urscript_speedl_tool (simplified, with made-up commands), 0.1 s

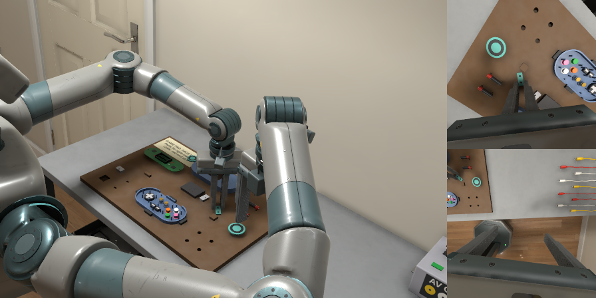R 120 667 746, 0 100 0, 59 0 -81, 128. L 44 918 1152, 0 100 0, -100 0 -7, 13. Base. Camera 945, 3 54 84, 100 -6 0

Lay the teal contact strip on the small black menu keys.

right: speedl(in_tool([0.000, 0.000, 0.000, 0.00, 0.00, 0.00]), a=5)
right: rq_move(0)
left: speedl(in_tool([0.000, 0.001, -0.022, 0.00, 0.00, 0.00]), a=5)
left: rq_move(234)
set_base([0.000, 0.000, 0.00])
